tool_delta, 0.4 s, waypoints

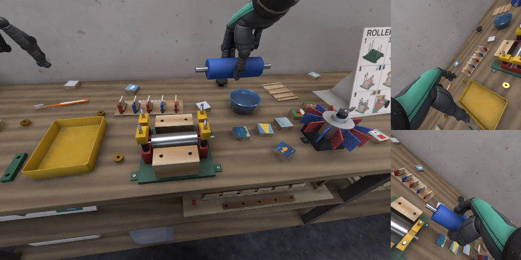R 90 162 360, 0 100 1, -17 -1 99, 36, tips 15 21 124, 25 71 125, 6 72 125, -10 43 56, -22 42 50. L -346 149 297, -1 100 -1, -31 -1 -95, 96, tips 15 9 124, 24 -103 125, 6 -103 126, -10 -40 66, -21 -39 60. Base. Head -7 36. Camera 393, 1 71 70, 100 -2 0

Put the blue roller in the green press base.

R648457553500500504485t503535488i498482495m499482494r500499500l501499500 L500500500500500500499t500500500i500500500m500500500r500500500l500500500 B500500500 E499500
